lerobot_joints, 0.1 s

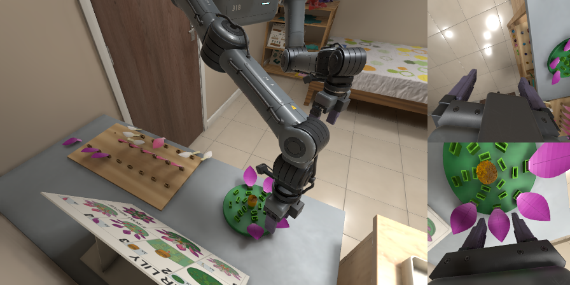R joints 72 14 -105 24 -64 8 94, 636 -290 859, 4 -1 -100, -20 98 -2, 56. L joints 24 -13 -26 88 0 -115 28, 500 -4 990, 0 0 -100, 0 -100 0, 94. Torso joints 518. Base. Camera 800 -583 1421, -64 37 -67, 51 86 -2
{"right_j1.pos": 72.4, "right_j2.pos": 13.6, "right_j3.pos": -104.8, "right_j4.pos": 24.4, "right_j5.pos": -64.3, "right_j6.pos": 8.3, "right_j7.pos": 93.8, "right_grip.pos": 59, "left_j1.pos": 24.4, "left_j2.pos": -12.6, "left_j3.pos": -25.7, "left_j4.pos": 87.8, "left_j5.pos": 0.0, "left_j6.pos": -115.1, "left_j7.pos": 28.5, "left_grip.pos": 100, "t1.pos": 518.1, "forward.pos": 0.0, "left.pos": 0.0, "turn_left.pos": 0.0}

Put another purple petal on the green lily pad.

{"right_j1.pos": 72.9, "right_j2.pos": 15.6, "right_j3.pos": -103.2, "right_j4.pos": 28.0, "right_j5.pos": -64.9, "right_j6.pos": 6.2, "right_j7.pos": 94.7, "right_grip.pos": 59, "left_j1.pos": 24.4, "left_j2.pos": -12.7, "left_j3.pos": -25.8, "left_j4.pos": 87.7, "left_j5.pos": 0.0, "left_j6.pos": -115.1, "left_j7.pos": 28.5, "left_grip.pos": 100, "t1.pos": 518.2, "forward.pos": 0.0, "left.pos": -0.1, "turn_left.pos": 0.0}
